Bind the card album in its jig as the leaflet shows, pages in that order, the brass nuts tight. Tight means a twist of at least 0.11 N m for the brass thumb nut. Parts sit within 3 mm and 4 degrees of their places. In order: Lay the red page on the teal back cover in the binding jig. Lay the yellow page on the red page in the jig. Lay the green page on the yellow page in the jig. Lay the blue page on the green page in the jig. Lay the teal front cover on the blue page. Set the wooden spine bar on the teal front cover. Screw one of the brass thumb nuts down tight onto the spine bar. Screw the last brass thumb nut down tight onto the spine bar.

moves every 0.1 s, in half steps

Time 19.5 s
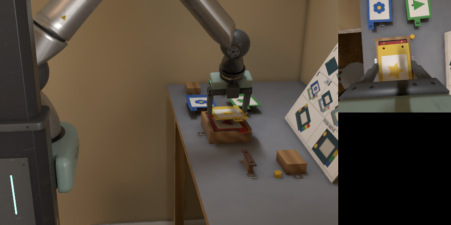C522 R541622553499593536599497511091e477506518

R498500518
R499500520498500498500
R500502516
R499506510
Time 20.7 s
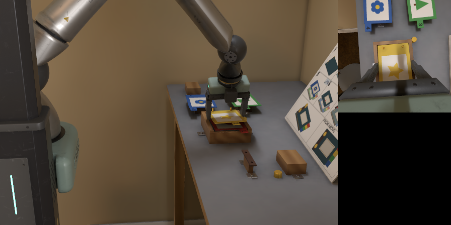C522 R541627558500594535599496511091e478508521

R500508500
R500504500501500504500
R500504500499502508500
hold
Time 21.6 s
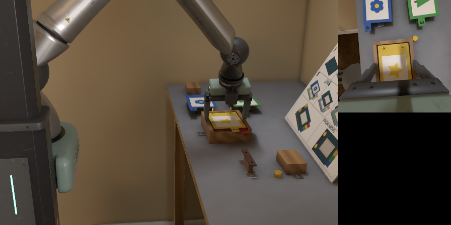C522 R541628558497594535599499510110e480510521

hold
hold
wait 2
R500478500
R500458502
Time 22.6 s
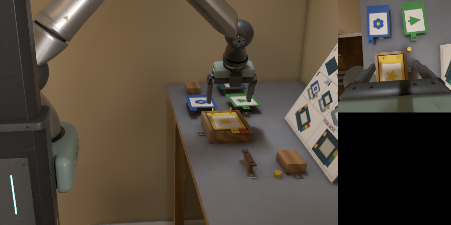C522 R545617568496593538599500512110e477508524

R535502592508498501500
R535500594508498501500e530544530
R535498594508498501500
R535502594508498501500
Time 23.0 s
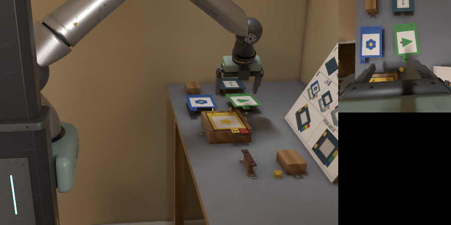C522 R552617588494590542599500513110e483518531

R535506592508498501500
R531510585506498501500
R528518575506498499500
R525528565
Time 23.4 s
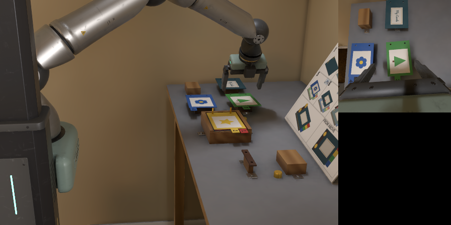C522 R559620606493588546599500515110e489532540

R519530550
R513528535
R506516515
hold
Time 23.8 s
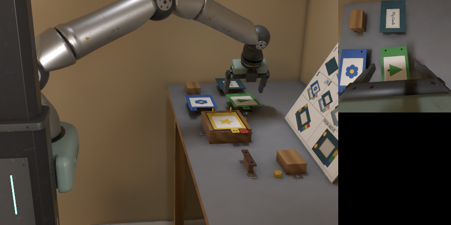C522 R561625613493588546599500515110e491541545

R500498500
hold
hold
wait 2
R500518500
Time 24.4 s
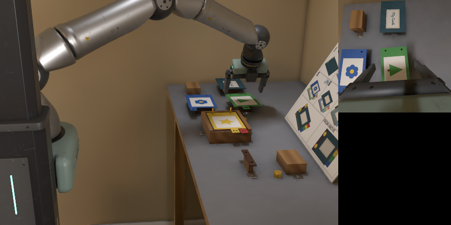C522 R561625612493588547599500515110e491541544

R498534500500502502500
R498534500
R500524500
R500514500
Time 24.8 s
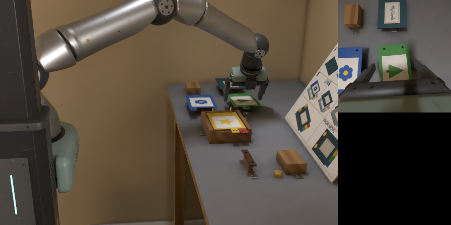C522 R561632612493588547599501514110e492544545

hold
hold
R500500500500500500475
hold
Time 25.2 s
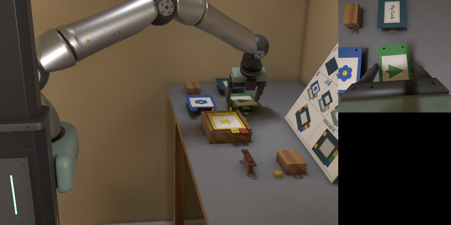C522 R561632612493588547599500514091e492545545

hold
hold
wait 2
R500476500
R500450498
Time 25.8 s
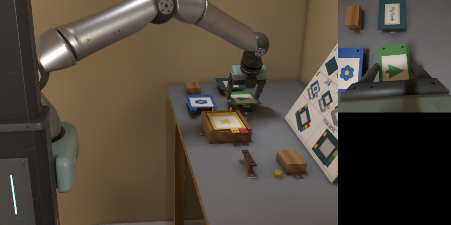C522 R561628613493588547599500514091e492544545

R494434487
R490438469
R482456440498500498500
R472482415496502499500
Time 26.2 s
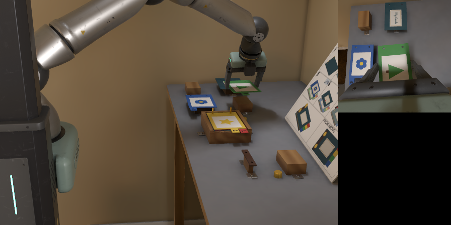C522 R558618603494589546599499514091e488531540

R467494404494502499500
R466498400494500497500
R468500397494500497500
R468500397
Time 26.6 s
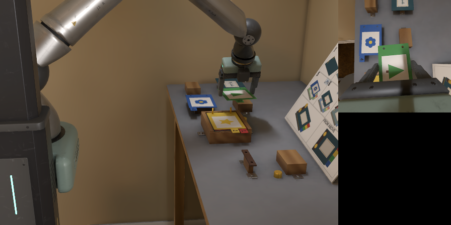C522 R551617580497590543599498513091e482516530

R466500400496502499500e479454448
R466502400494502499500e477458451
R469504405494500499500
R473510417496500499500
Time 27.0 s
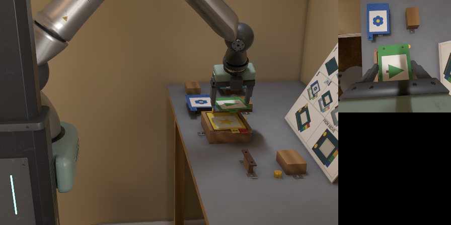C522 R543618559499592540599496512091e477507520

R480518442
R490526469498500500500
R497518490
R500506498
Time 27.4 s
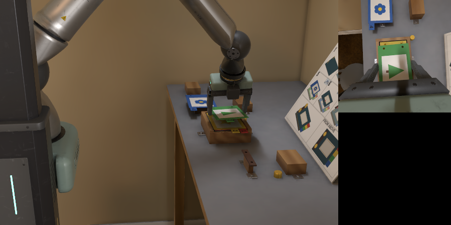C522 R541622553499592539599496512091e477506516

hold
hold
hold
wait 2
R499500510500502500500
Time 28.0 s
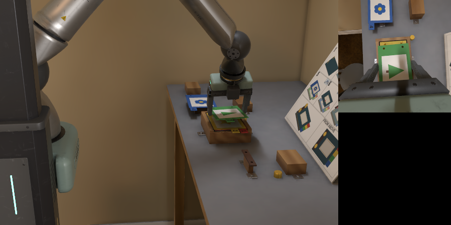C522 R541622553499592539599496512091e477506516

R498500518
R497500521
R498500516
R499504510
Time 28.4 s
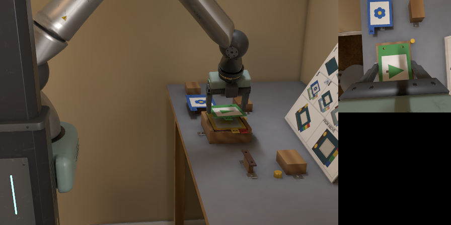C522 R541622557499592539599496511091e477506518

R501508506
R500508502
R500508500
R498510500
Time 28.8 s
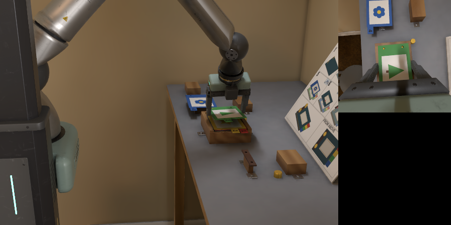C522 R541624558499592539599496511091e478507519

R498512500
R500514500
R500516500
R500514500501502504500
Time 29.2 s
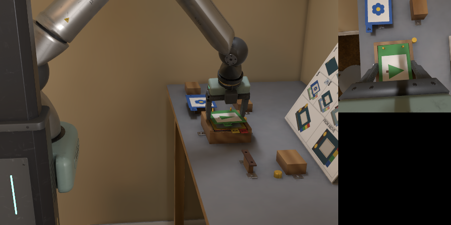C522 R541627558499592539599497511091e479508519

R500508500503502506500
R502502500503500504500
hold
hold
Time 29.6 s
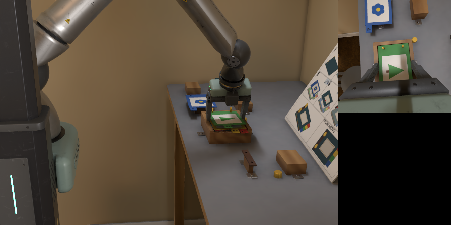C522 R541628558497592540599499510091e481510519

R500500500500500500519
hold
hold
hold
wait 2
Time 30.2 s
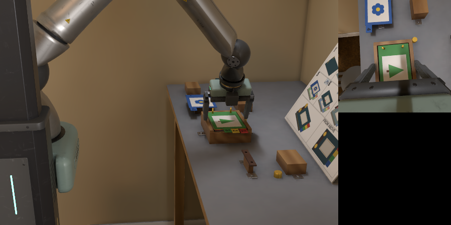C522 R541628558497592540599499510110e481510519

R498476500
R499454504
R493450521
R488462544500502502500
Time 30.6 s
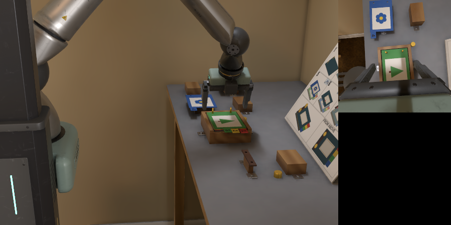C522 R540619561497592540599499510110e477506519

R480478573502502502500
R472494593
R469500601504502501500
R467500603e491508536
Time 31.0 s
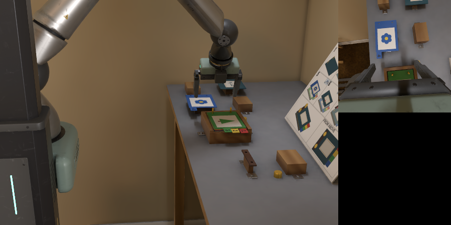C522 R534617581496591542600500508110e473506527

R469504601504502499500
R471510597
R473518586502502500500
R478526574502500502500
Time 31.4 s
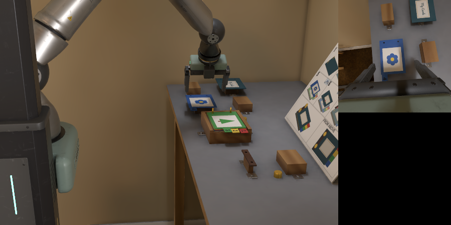C522 R527620602496590544600500507110e471509536

R483530555
R489530538
R494518519
R499506504
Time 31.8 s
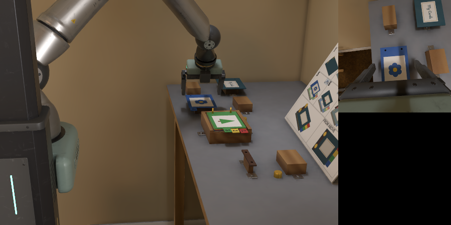C522 R526625608496590544600501508110e473514542

hold
hold
hold
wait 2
R500516500500502498500
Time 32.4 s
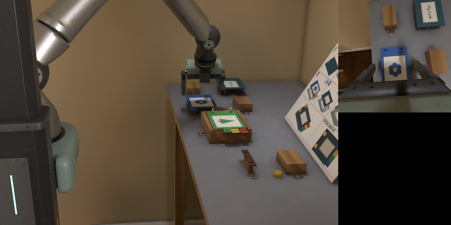C522 R525625608496590544600501508110e473514542

R498532500
R498534500
R500526498
R500514500
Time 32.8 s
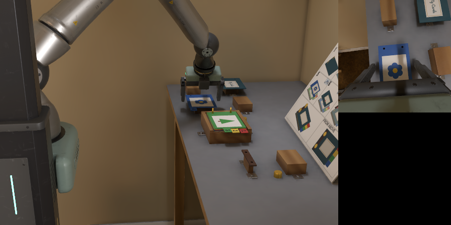C522 R525631608497590544600500507110e475516543

hold
hold
R500500500500500500475
hold
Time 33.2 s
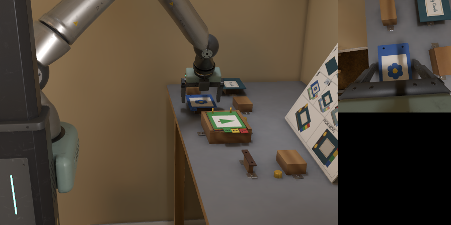C522 R525632608497590544600500507093e475517543

hold
hold
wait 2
R500478500
R500454498
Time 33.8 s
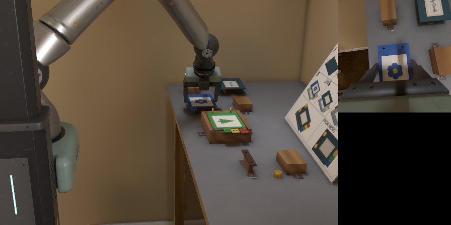C522 R525630608497590544600500507091e474516542

R502438488
R507436475
R515454450498498500500
R522478424496498499500
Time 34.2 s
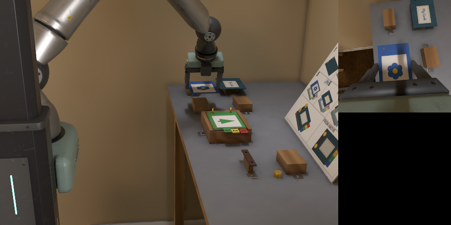C522 R527618602497590544600500507091e470509538

R528494409496498499500
R530498405496498499500e512486456
R529500403494498499500e512488456
R529500401494496497500
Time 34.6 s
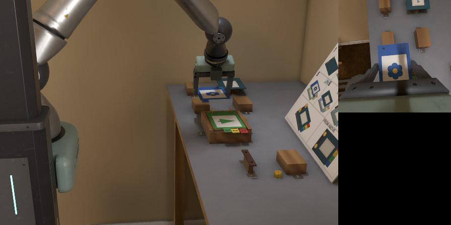C522 R533617582498591540600498509091e472505528

R527502404494496497500
R529502403
R526506410496500499500
R524510422496500499500
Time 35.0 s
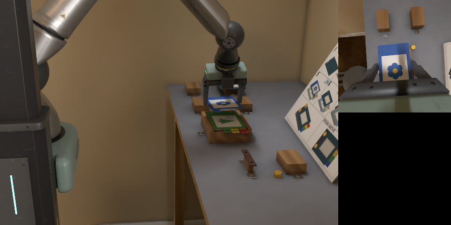C522 R539618560499593537599497511091e474504521

R515518450496498499500
R509526475
R503518492
hold
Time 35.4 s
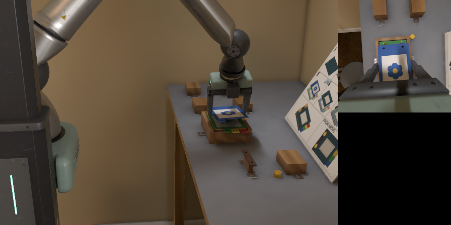C522 R541622553499593535599496512091e477506518

hold
hold
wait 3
R497500508
R496500519500502502500
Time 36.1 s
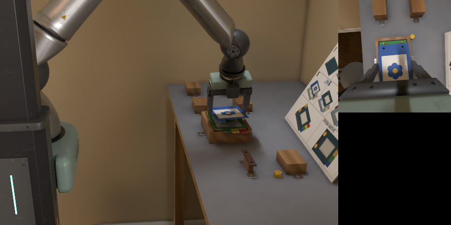C522 R541622554499593535599496512091e476506519

R497500521
R498502516
R499504508
R501506504
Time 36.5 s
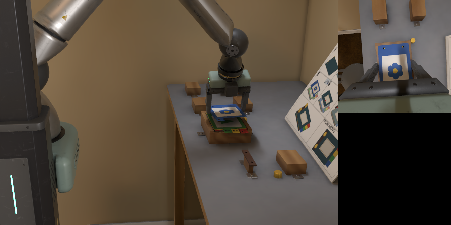C522 R541622557499593535599497511091e477506521

R500508502
R500510502
R500510500
R500510500
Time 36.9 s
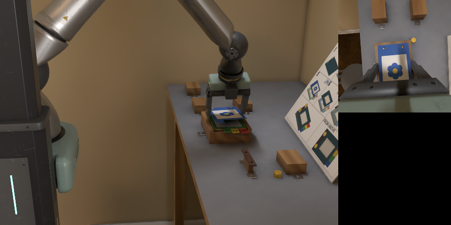C522 R541624558499593536599497511091e478507521

R498512500
R498514500
R500512500503500504500
R500508500505500507500
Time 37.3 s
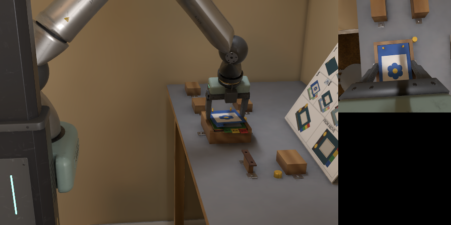C522 R541627558498593536599498511091e479509521

hold
hold
hold
R502500500500500500519
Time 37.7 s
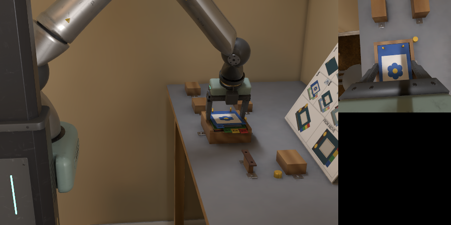C522 R541627558496593538599500511091e480510520

hold
R500500500
hold
hold
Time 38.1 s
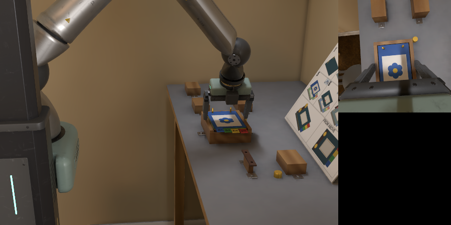C522 R541627558496593538599500511110e480510520

hold
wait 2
R500478500
R501456504
R503450522504502501500
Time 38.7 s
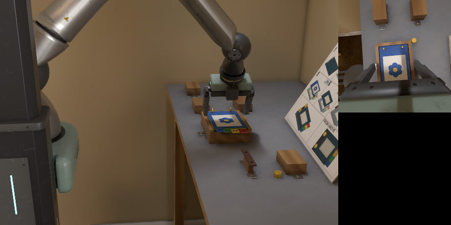C522 R541623558496593538599500511110e478508520

R508462545506502501500
R512480573510500501500
R515494595516500502500e518524516
R518500603516502502500e524532517
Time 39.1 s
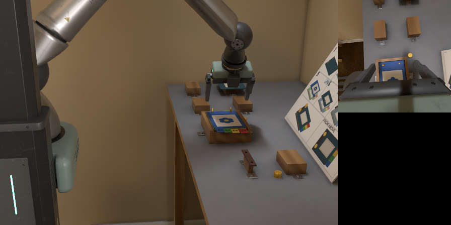C522 R543617573495589545600501510110e479509523

R518500603516502502500
R516500607518502502500
R518500607518502502500
R518500605518502500500
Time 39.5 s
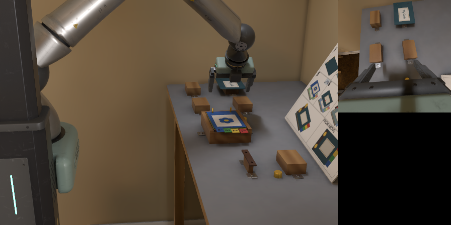C522 R547617596494583556600501509110e484518529

R518502605518502500500
R518500605518502500500
R518500607516502500500
R518500605516502502500
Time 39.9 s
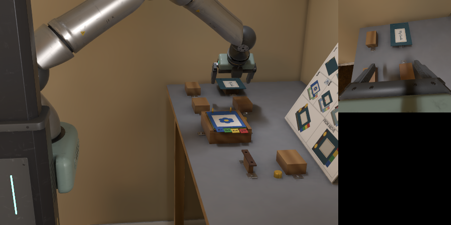C522 R551617619495575566600501508110e488529538

R518502605518504502500
R517506601518504500500
R517510597516502500500
R516518587512502500500
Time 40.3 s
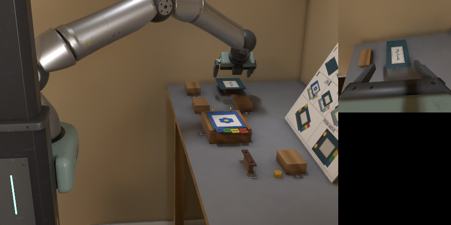C522 R555618642495566575600501506110e491545547

R514528575508502499500
R512532557
R507530539
R505518520
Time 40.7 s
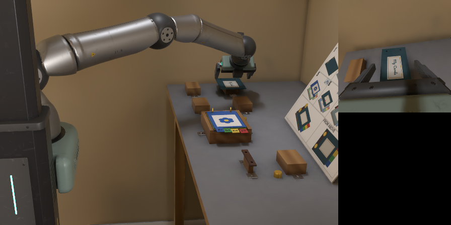C522 R557624655495564577600501505110e491564555

R501508506502500500500
hold
hold
hold
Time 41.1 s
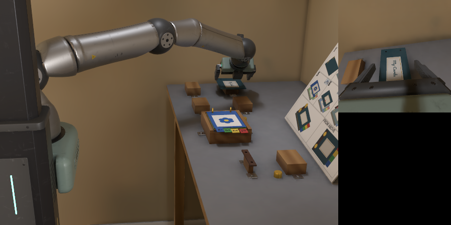C522 R557625655495563577600501506110e491566555

hold
hold
R498516498
R494532499500500498500
R494534501
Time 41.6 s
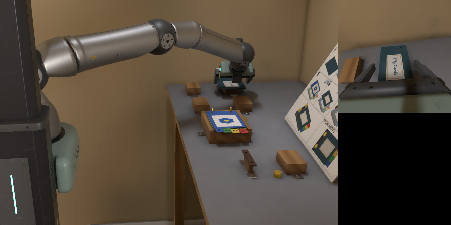C522 R556630655496564577600500506110e491567555

R498522500
R500512500
hold
hold
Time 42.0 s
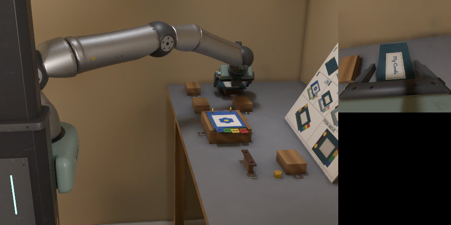C522 R556632655496563577600500505110e491568555

R500500500500500500479
hold
hold
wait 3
R500476500
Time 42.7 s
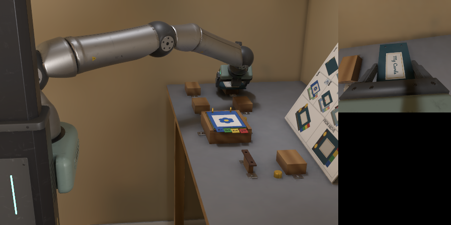C522 R556632655496563577600500505095e491568555

R500450498
R498434486
R496438468
R494456440500498500500
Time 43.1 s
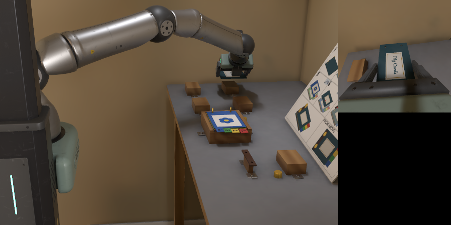C522 R556620652496563577600499505095e491555552

R489480415498498500500
R486496399496498501500
R486498395496498499500
R486502393
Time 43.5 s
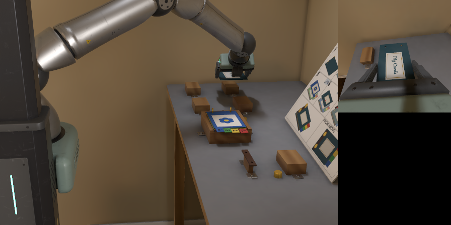C522 R553617631496565576600499506095e492536539

R486502393496496501500
R486502395496496501500
R488500395
R488500393498498500500e497462434
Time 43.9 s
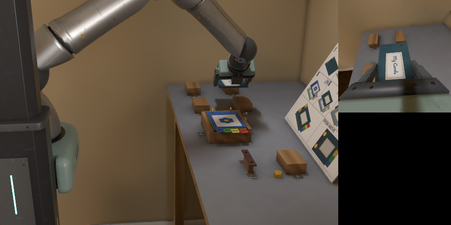C522 R550617608496566575600498507095e491525524

R488502395496498499500e495466436
R486502395496496499500
R486502395
R488502395498498500500
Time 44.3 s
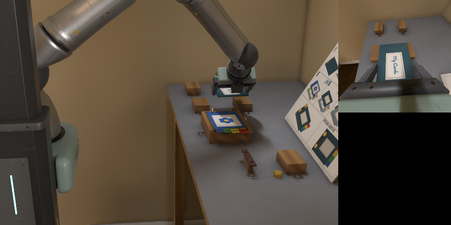C522 R547617585495568573600497509095e489517511

R488500395496498501500
R488500393496498499500
R488502395
R488504399498498500500
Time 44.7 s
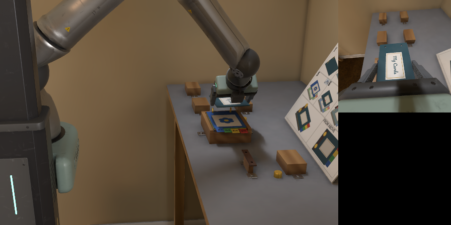C522 R544617561495569572599496510095e486512500

R488508411496498501500
R492518441
R496524468
R498516486
